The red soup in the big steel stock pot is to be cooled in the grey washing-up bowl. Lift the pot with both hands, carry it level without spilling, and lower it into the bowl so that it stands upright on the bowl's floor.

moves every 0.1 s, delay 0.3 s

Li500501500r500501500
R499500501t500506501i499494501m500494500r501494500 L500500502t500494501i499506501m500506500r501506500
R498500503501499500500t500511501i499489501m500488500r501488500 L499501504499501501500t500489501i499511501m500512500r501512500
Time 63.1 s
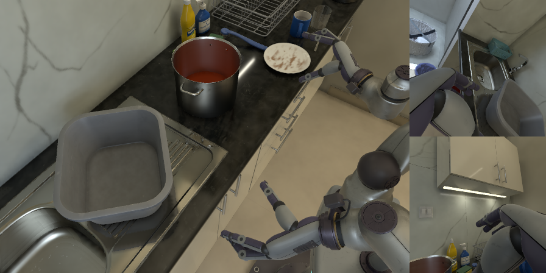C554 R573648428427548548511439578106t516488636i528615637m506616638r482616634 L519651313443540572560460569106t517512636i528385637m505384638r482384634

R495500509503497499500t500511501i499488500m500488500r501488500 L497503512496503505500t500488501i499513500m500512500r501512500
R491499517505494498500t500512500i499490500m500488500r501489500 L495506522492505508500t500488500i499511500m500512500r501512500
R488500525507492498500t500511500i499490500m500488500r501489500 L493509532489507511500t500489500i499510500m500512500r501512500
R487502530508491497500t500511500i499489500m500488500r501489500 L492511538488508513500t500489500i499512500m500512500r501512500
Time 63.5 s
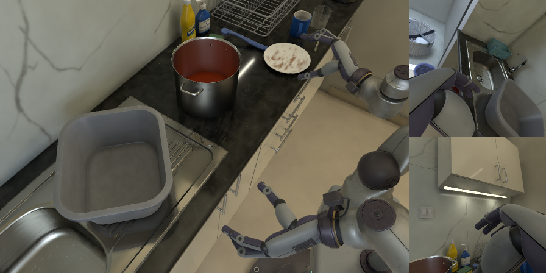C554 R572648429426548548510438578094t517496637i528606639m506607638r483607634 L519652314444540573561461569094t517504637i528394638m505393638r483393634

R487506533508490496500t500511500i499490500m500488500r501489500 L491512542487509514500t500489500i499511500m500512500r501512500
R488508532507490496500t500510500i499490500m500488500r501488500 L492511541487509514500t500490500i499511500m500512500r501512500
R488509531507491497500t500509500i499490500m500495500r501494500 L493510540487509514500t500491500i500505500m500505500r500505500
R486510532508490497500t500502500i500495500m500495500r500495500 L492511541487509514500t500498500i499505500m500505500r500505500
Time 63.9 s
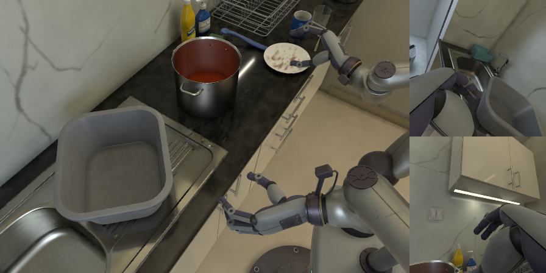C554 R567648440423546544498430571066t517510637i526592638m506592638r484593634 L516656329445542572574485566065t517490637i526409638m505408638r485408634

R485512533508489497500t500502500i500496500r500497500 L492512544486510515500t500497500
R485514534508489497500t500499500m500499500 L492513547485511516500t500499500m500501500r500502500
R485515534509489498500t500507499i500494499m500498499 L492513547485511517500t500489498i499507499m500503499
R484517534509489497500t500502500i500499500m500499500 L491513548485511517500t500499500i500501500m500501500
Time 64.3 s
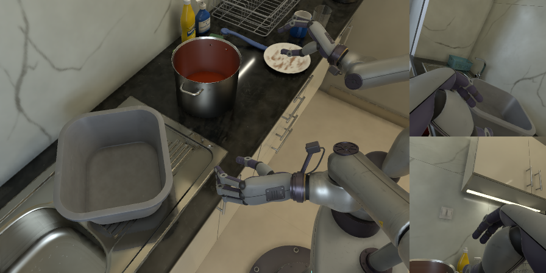C554 R561652453419547536483423562048t517518637i525583638m506583638r485584634 L513661347446545571583514555047t517481637i525417638m505417638r485417634

R485518533508489497500t500502500i500501500 L491512547485510516500t500501500i500499500
R484518532508490497500 L490512547485510516500t500503500
R483519532508490497500 L490513548485511517500t500501500
R483519529508490498500 L489513546485511516500
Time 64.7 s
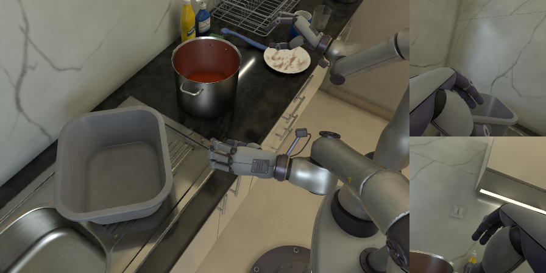C554 R554658467416547528470418548042t517522637i525579638m505581638r485582634 L509667367446548569583545534039t517476637i525421638m506420638r485418634

R483521530508490498500 L488513547485511516500
R481521528508490497500 L487512546485510517500
R480520527508491497500 L487512546485510517500
R479521526507491497500 L485512547485511516500
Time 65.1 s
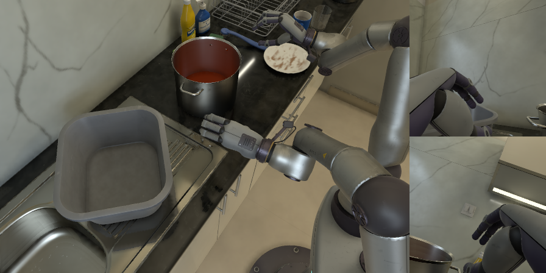C554 R547667480414548520460414532043t517522637i525581638m506581638r485582634 L505673389444551566572569507042t517478637i525419638m505419638r485418634

R479521524507491497500 L484512545485511516500
R481518521506493498500 L485510539487509514500
R484515516505494499500 L487508532490507511500
R489509510504496499500 L491504521494505507500
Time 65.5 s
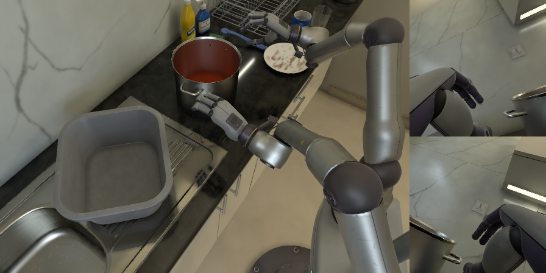C554 R538676492415550513451414516043t517522637i525581638m505581638r485582634 L499678409442552563552583479042t517478637i525419638m506419638r485418634

R494505505 L495502510497503504500
L497499502
hold
hold
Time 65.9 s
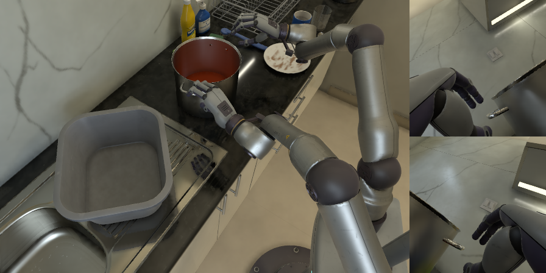C554 R532681498415552509449414505043t517522637i525581638m506581638r485582634 L495682421440552561537586464042t517478637i525419638m505419638r485418634

hold
R494500499500499500500t500502500i500497500m500497500r500497500 L495502503t500498500i500503500m500503500r500503500
R486501499t500505500i499494500m500495500r501494500 L489505506500499500500t500495500i499506500m500505500r500505500
R477503499500499500500t500505500m500495500 L484507510m500505500r500505500
R472504499500499500500t500505500i499494500m500495500r501494500 L482506514500499500500t500496500i499506500m500505500r500505500
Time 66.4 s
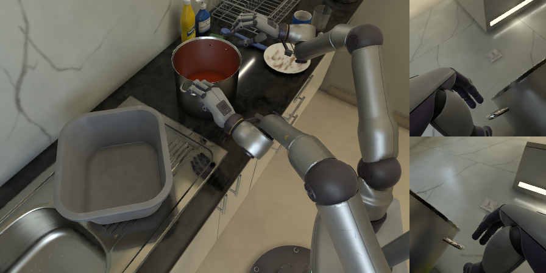C554 R531682498415552509449414506043t517522637i525581638m505581638r485582634 L494682421440551562536586463042t517478637i525419638m505419638r485418634

R470505500500499500500t500505500i499494500m500495500r501494500 L481506516t500496500i499506500m500505500r500505500
R472504501t500505500i499494500m500495500r501494500 L483505516t500496500i499506500m500505500r500505500
R478504501t500505500i499494500m500495500r501494500 L486504513t500496500i499506500m500505500r500505500
R486503501t500505500i499494500m500495500r501494500 L491502509t500496500i499506500m500505500r500505500
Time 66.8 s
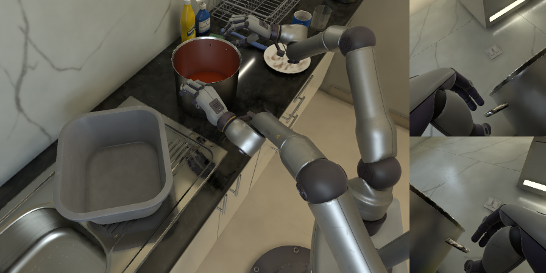C554 R522683497415552508448414505032t517527637i525574638m505575638r486576634 L488684426440552561537586463032t517473637i525426638m505425638r486424634

R492501501t500505500i499494500m500495500r501494500 L495500505t500496500i499506500m500505500r500505500
Rt500505500i499494500m500495500r501494500 Lt500496500i499506500m500505500r500505500
R500500500t500499500i500499500m500495500r501494500 Lt500495500i500501500m500505500r500505500
Ri500500499m500495500r501494500 Lt499495500m500505500r500505500
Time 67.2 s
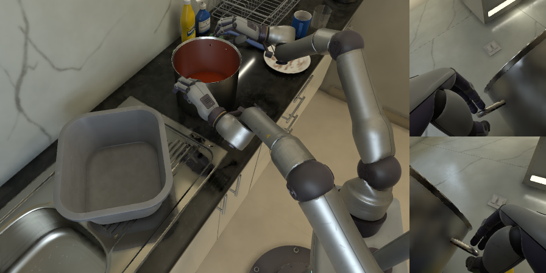C554 R513684498415552507448414504018t517533637i524566638m506568638r487568634 L482686431440552560537586463020t517469637i524434638m506432638r487431634

Rm500495500r500495500 Lt499495500m500505500r500505500
Rm500495500 Lt500501500m500505500r500505500
Rt501507498i500496499m500499499 Lt501494498i500506498m500502499r500505500
R500500500t501515496i499491497m500498498 Lt502482493i499513495m500504497
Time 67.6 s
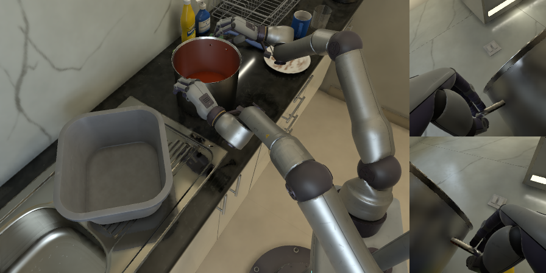C554 R512684498415551507449414504014t516533637i524564639m505562638r487560634 L481686432440552561536586463010t517464637i524436639m505438638r487437634

R500500500501500502500t502518495i499489497m500497498 L500501500501500502500t504471488i498518492m500507495
R500500500502500504500t502516495i499488496m500496498 L500500500502500504500t504471488i498519492m500508495
R501499499503500507500t502515495i499487495 L500499500503499507500t504473488
R501499499505500509500t502517494i499485494m500497498 L500499500504499510500
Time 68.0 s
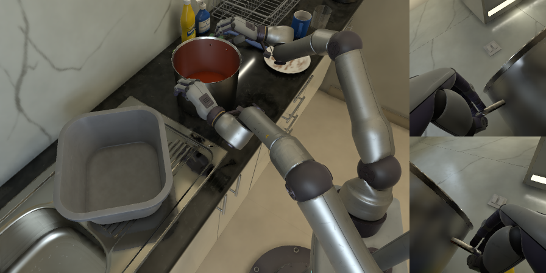C554 R512685498415552507449414504008t516537636i524564638m506559637r488557634 L481686432439551561536586463004t516460636i523438638m505441638r488443634

R501498499506500511500 L500497500505500512500
R501496499506500512500t503520493m500496498r500499500 L500495500506500512500i499516493
R501494499506500512500t503524491i499489495m500495498 L500492500506499512500
R501490499505500512500t504528489i499490496m500495498 L500488500506499512500
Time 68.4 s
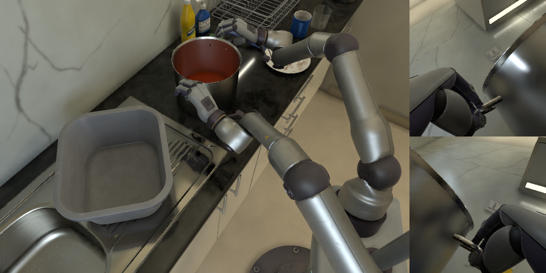C554 R512684498410542510458409500002t516540635i523560637m505556636r488557634 L481686432434542563527591468000t516457635i523441637m506442636r488444634

R501485499504500509500t504530487i500494498 L501483499504500510500t504472487i499511494
R500483499503500506500 L501480499503500506500
R500482499m500495497 L501478499
R500483499i499493496 L501480499i499512495m500504498
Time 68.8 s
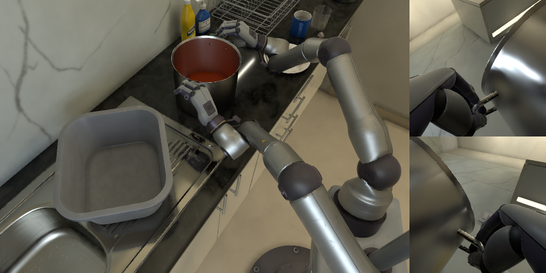C554 R513683498404524512475404492000t516539636i523553635m505555636r488556634 L481684432429524566510596476000t516458635i523444636m505443636r488444634

R501482499 L502485499
R502485499 L501488500
R501492499
hold
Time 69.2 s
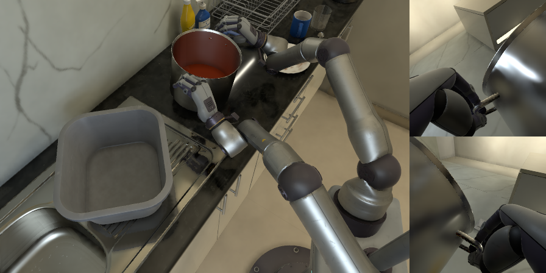C554 R512676498402518513481402490000t516539636i523554635m506555636r488556634 L481677432427519566505597478000t516458635i523443636m505443636r488444634

L501498500
hold
hold
R501495499i500494498 L501495499
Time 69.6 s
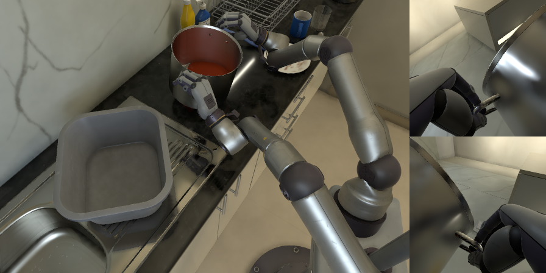C554 R513673498402518513481402490000t516539636i523555635m506555636r488556634 L481675432427519566505597478000t516458635i523443636m506443636r488444634

R500491500500500498500 L500492499499500499500
R499483500499500498500 L500483499499500498500
R499473499499501497500 L500473499499500498500
R499464495499501496500 L500463496498499497500t503470486i499510495
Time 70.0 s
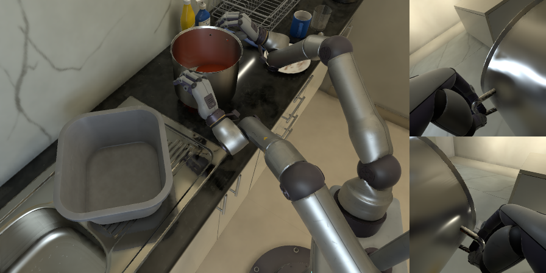C554 R513673498403519513480403490000t517540636i523554635m506555636r488556634 L481674432428519566505597478000t517458635i523444636m505443636r488444634

R495456492499500496500 L496457491498499496500
R489454485498500496500 L491453484499499497500
R483454479498500496500 L486454477498499497500
R478458471499499497500 L482458469498499497500
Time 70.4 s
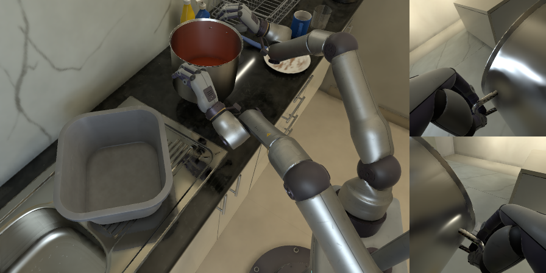C554 R512663497403522513477403491000t517539636i523554635m505555636r488556634 L481665432428522566508597476000t517459635i523444636m506444636r488444634

R473464467499499497500 L478465464499498497500
R471474463499498497500 L476475461499498498500
R470483462t502529487i500495498 L475483459499498498500
R470492462500499499500 L475492460500498499500i499510496m500503499
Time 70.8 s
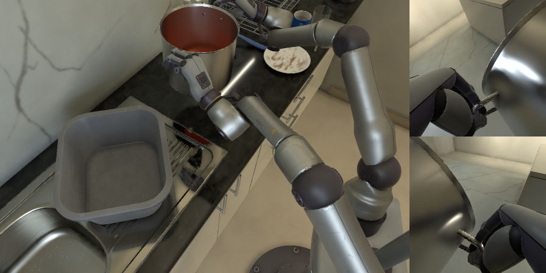C554 R505646489404527510473404493000t517539636i523554635m505555636r488556634 L475647422428527564513596474000t517458635i523444636m506444636r488444634

R470495462500498499500 L475495460500497500500
R470498462500498499500 L474497460
R470498461500498499500 L474497459500498500500
R470498461500498499500 L475498459500497499500
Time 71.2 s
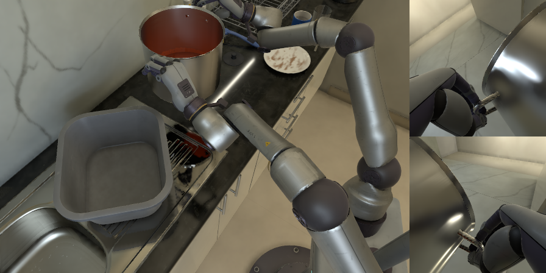C554 R491638473404529508471405493000t517540636i523554635m506555636r488556634 L464640405427529562516595474000t517458635i523444636m506444636r488444634

R471497462500498499500t501529487m500494496 L476498460
R471497461500498499500 L475497460499498500500
R470498462500498499500 L475497460500497500500
R470497462500498499500 L475497460t502470486
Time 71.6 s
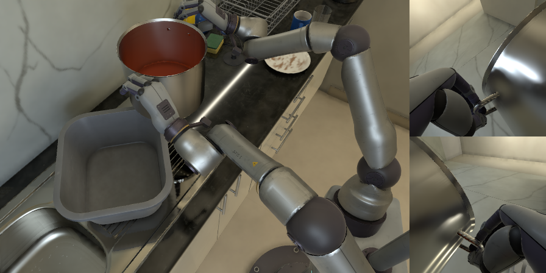C554 R478639456404529505471405492000t517540636i523554635m505555636r488556634 L452640388425529559517595475000t517458635i523444636m505443636r488444634

R471497462500498499500 L476497461500498500500
R471497461 L476498460499497500500
R471497462500499499500 L476497461
R470497461500498500500 L475497460500498500500
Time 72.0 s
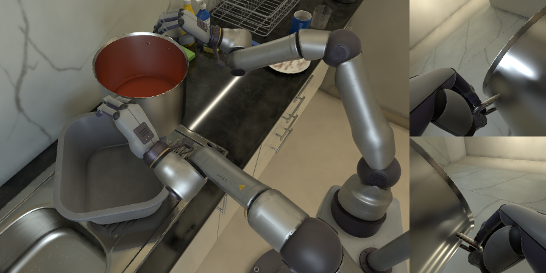C554 R464639440404529501471405491000t517540636i523555636m506556636r488556634 L440640371423529557518595476000t516458635i523443636m505443636r488444634

R471498462501498500500 L475498461500498499500
R473498465501498499500 L477498464500498499500
R477497468500498499500 L481496468500498500500
R482497476 L485497475500498500500
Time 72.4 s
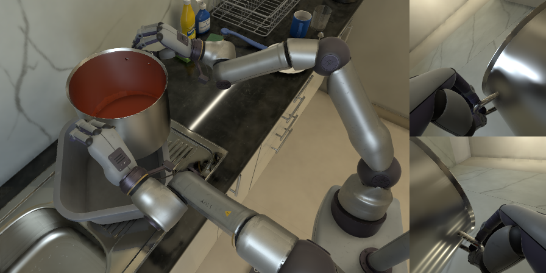C554 R451639423404529499471405491000t517540636i523555636m505556636r488556634 L429640353422529555518595476000t516458636i523443636m505443636r488444634

R488497482 L490497482
R494496490 L495498490
R498497495 L498498495
R500497499
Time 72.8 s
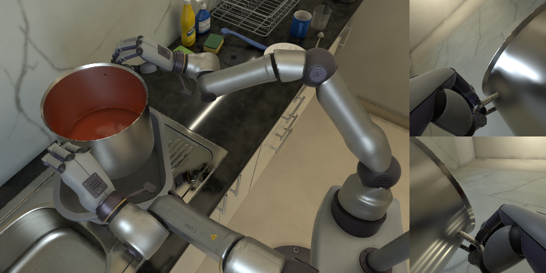C554 R440639410404529496471405490000t517540636i523555636m505556636r488556634 L420640339420529553519595476000t516458636i523444636m505443636r488444634

hold
Rt500528488i500495498m500492496
hold
hold
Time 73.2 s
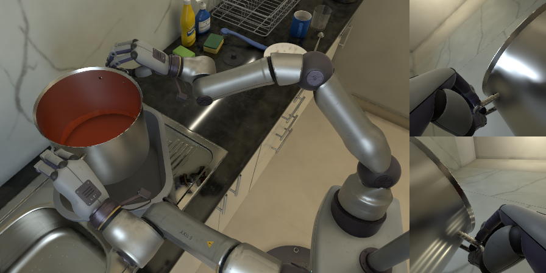C554 R438639407404529496471405490000t517540636i523555636m506556636r488556634 L418640337420529553519595477000t516458636i523443636m505443636r488444634

Lt501470485i499509496
hold
hold
hold
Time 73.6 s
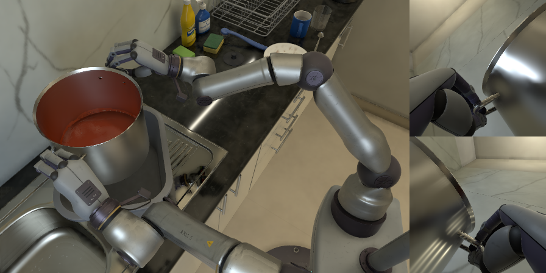C554 R438639407404529496471405490000t517540636i523555636m505556636r488556634 L418640337420529553519595477000t516458636i523444636m505443636r488444634

Rt499529487
hold
hold
hold
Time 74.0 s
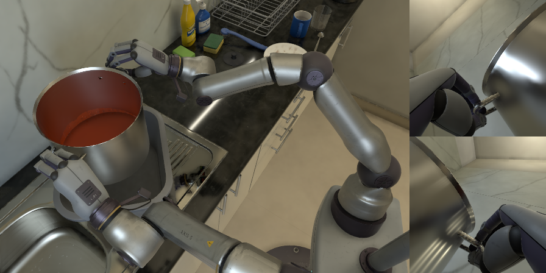C554 R438639407404529496471405490000t517540636i523555636m506556636r488556634 L418640337420529553519595477000t516458635i523443636m505443636r488444634

R501498500500499499500
hold
hold
hold
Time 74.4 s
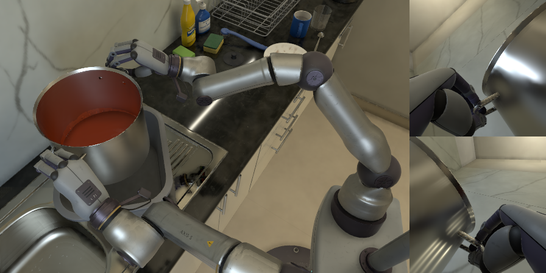C554 R438639407404529496472405490000t517540636i523555636m505556636r488556634 L418640337420529553519595477000t516458635i523443636m506443636r488444634

R501497499
hold
hold
hold
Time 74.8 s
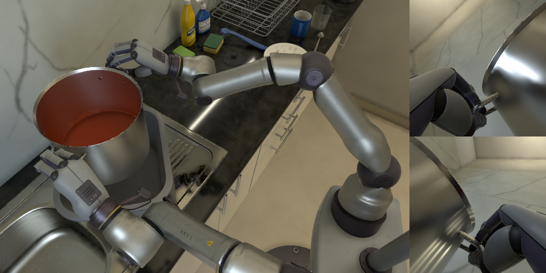C554 R438639407404529495471405490000t516540636i523555636m505556636r488556634 L418640337420529553519595477000t516458635i523443636m505443637r488444634

Ri500496498m500492495
hold
hold
hold
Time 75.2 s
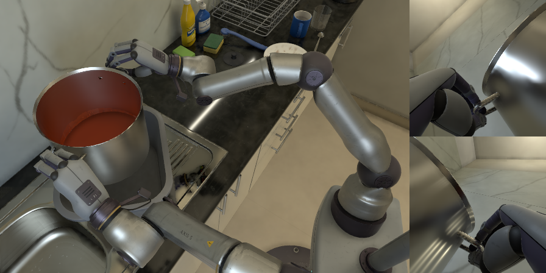C554 R438639407404529496471405490000t516540636i523555636m505556636r488556634 L418640337420529553519595477000t516458635i523443636m506443637r488444634

R501501499 L501501500
R502505499 L501505499
R502513498500500498500 L502513499499500499500
R503518498500500497500 L503519498499499498500
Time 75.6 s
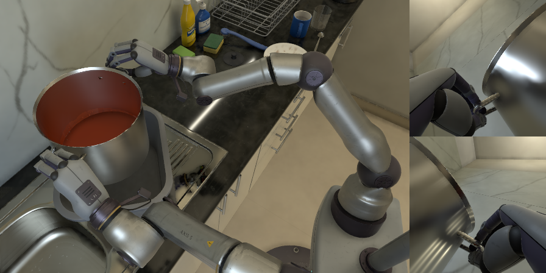C554 R438639407404529496471405490000t516540636i523555635m506556636r488556634 L418640337420529553519595477000t516458635i523443636m506443637r488444634

R503526497500500497500 L503527498499499497500
R503532497500500497500 L503531497499500497500
R501537498 L501536498t501469485i499508497m500503499
R501539499500500498500t499529487i500497499 L501538499499500499500
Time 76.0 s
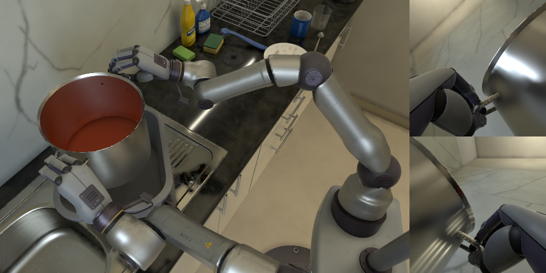C554 R439645407405530495470405490000t516540636i523555636m505556636r488556634 L419646336420530552520595476000t516458635i523443636m506443637r488444634

R500538500499500498500 L499538501499500498500
R499536500499500497500 L499535500499500498500
R498532500 L499529500499500498500
R498526500500500497500 L499524501499500497500
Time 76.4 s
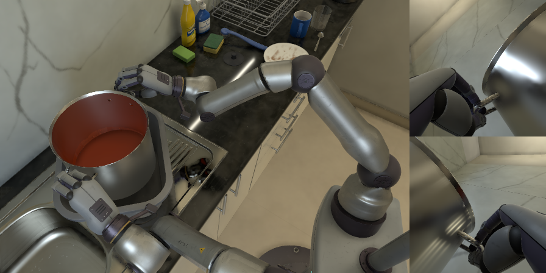C554 R439661406405532496468406490000t516540636i523555636m505556636r488556634 L419662336421532552523594476000t516458635i523443637m506443637r488444634

R499522500500500497500 L498520500
R500517500500500498500 L499516500499500498500
R500513500500500498500 L500511500
R500509500 L501508500
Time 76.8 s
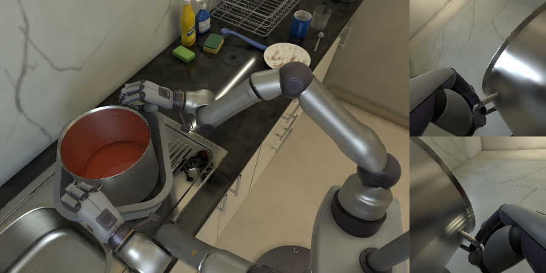C554 R438676406406535495465407491000t516540636i523555636m506556636r488556634 L419676336422535552525594475000t515457635i523443637m506443637r488444634

R501505500 L501506500
R501503500 L501503500
R501502500 L501502500
R501500499
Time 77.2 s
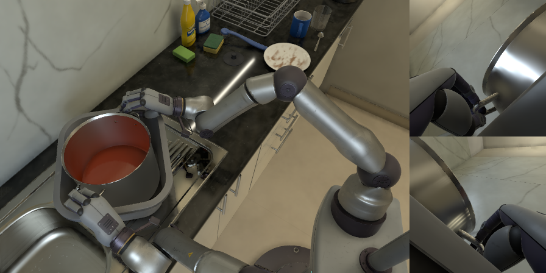C554 R438683406407536495464407492000t516540636i523555636m505556636r488556634 L418683336422536552527593475000t515457635i523443637m506442637r488444634

R501500499 L501502500
Rm500490494 L500502500t503471485i499510496m500505497
hold
hold
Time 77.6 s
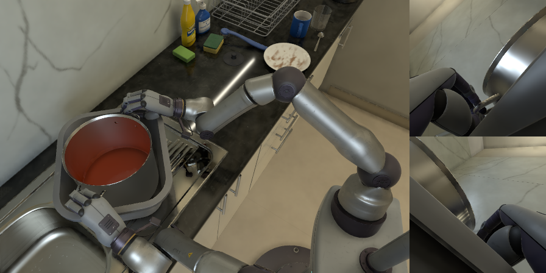C554 R438684406407536495465407491000t515541635i523556636m505556636r488556634 L418684336422537551527593475000t515457635i523442637m506442637r488444634

hold
hold
hold
hold
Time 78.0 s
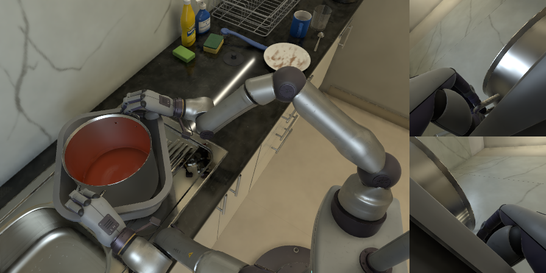C554 R438685406407537495464407491000t515541636i523556636m506556636r488556634 L418684336423538551528593474000t515457635i523442637m506442637r488444634

hold
hold
hold
R501501499500500497500t500519492i500497499m500493496 L504503500497495496500t501480492i500507497m500503498
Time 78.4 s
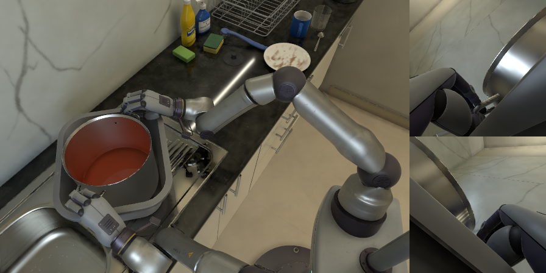C554 R438685406407537495464407491000t515541635i523556636m506556636r488556634 L418684336423538551528592474000t515457635i523442637m505442637r488444634

R501500499500500494500t500505499i500499500m500498499 L508503499494490491500t500495498i500502499m500501499
R502499500500501492500t500499500i500501500m500501500r500501500 L511501499494489489500t500501500i500500499m500499500r500499500
R503499500501501492500t500499500i500501500m500501500r500502500 L510499500494488488500t501500500i500499500m500499500r500498500
R505499500501501492500t501500500i500502500m500501500r500503500 L510499500495488489500t502500499m500498500r500497500
